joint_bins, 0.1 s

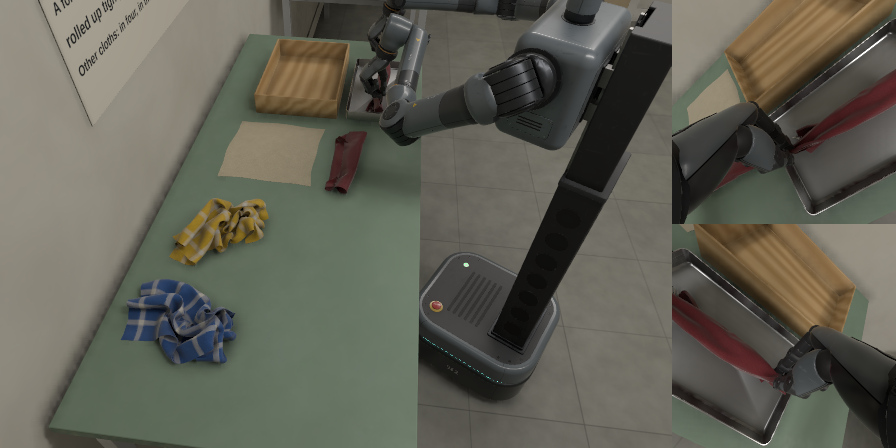R joints 54 47 -49 71 70 -72 -1, 672 -264 90, -30 -17 -94, 82 46 -34, 0, tips 17 36 125, 24 52 125, 6 50 125, -14 43 57. L joints 49 13 -53 88 31 -103 93, 553 -49 90, -29 -17 -94, -82 -45 34, 0, tips 16 -37 125, 24 -51 125, 6 -48 125, -13 -41 60. Torso joints 666. Base. Camera -157 1144 963, 40 -55 -73, -80 -60 1

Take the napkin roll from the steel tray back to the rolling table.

127 128 128 129 128 129 128 0 128 128 128 128 128 128 128 128 128 128 128 128 128 128 128 128 127 128 128 0 128 128 128 128 128 128 128 128 128 128 128 128 128 128 128 128
